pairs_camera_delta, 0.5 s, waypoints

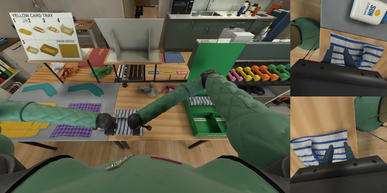R -56 248 719, 0 53 85, 0 85 -53, 33. L -228 246 720, 0 52 85, 0 -85 52, 33. Base. Head 0 52. Camera 763, 0 -61 -79

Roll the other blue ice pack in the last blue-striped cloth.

R: position x=+0 y=+20 z=-4 rotation rx=-4.2 ry=+0.1 rz=+0.0 | L: position x=+0 y=+21 z=-4 rotation rx=-4.3 ry=-0.3 rz=+0.2 | base forward=+0 left=+0 turn_left=+0.0 | head pan=-0.1 tilt=-0.1
